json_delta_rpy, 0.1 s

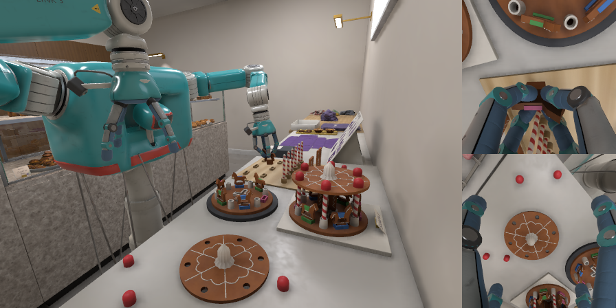R 334 -246 1136, 0 -1 -100, 0 100 -1, 126, tips 0 -73 123, 72 0 123, 0 72 123, -72 0 123. L 411 247 990, 16 0 -99, -86 -49 -14, 11, tips 0 12 123, 12 0 123, 0 -13 123, -12 0 124. Base. Camera 671 -536 1224, -45 85 -27, 89 45 -5

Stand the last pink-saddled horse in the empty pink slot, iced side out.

{"left": {"position": {"x": 2.5, "y": -12.8, "z": 1.1}, "rotation": {"roll": 1.4, "pitch": -0.6, "yaw": -7.0}, "grip": 0.00}}
